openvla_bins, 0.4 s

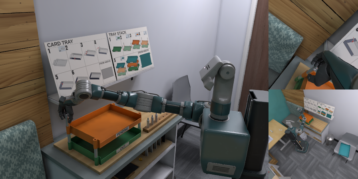R -338 146 1179, -11 91 41, -78 -34 53, 33, tips 15 22 124, 21 71 125, 3 71 125, -13 71 122, -27 73 109. Base. Camera 1566, 0 -93 -36

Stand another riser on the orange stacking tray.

135 94 118 128 125 126 89 128 128 128 128 128 128 129 129 128 128 128 128 128 128 128 128 128 128
